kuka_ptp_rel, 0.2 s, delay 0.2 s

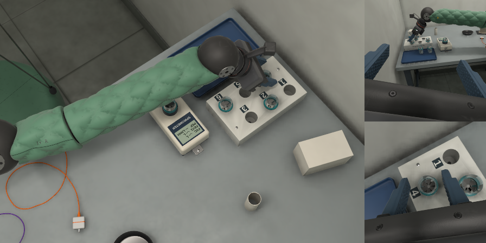R joints 37 19 -36 77 -148 57 4, 986 -127 77, 60 27 -75, 41 -91 0, 52. L joints -17 17 17 131 -88 61 -75, 548 268 265, 59 -80 -7, -78 -54 -31, 110. Torso joints 842. Camera 829 -683 1076, -4 38 -92, 100 6 -1

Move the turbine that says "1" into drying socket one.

R: PTP_REL {A1 -0.07, A2 -0.03, A3 -0.04, A4 -0.25, A5 0.01, A6 -0.28, A7 -0.10}
